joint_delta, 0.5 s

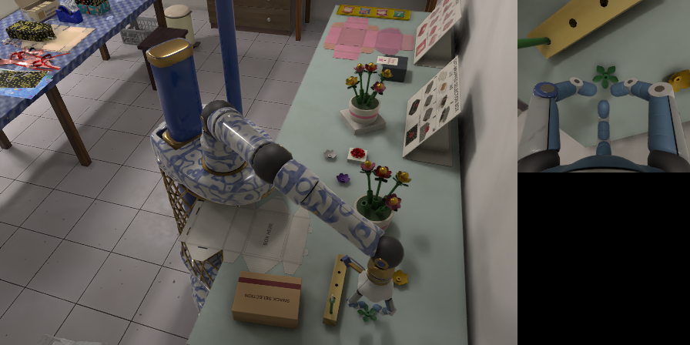R joints 17 72 38 55 -40 65 -47, 675 -9 65, -1 1 -100, 45 89 0, 23, tips 0 -20 133, 17 10 133, -17 10 133. Torso joints 594. Base. Camera 887 -537 1085, -55 45 -70, 67 74 -5

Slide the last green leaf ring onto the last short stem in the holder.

R487524489482499486519501t500500500i500500500m500500500 B500500500
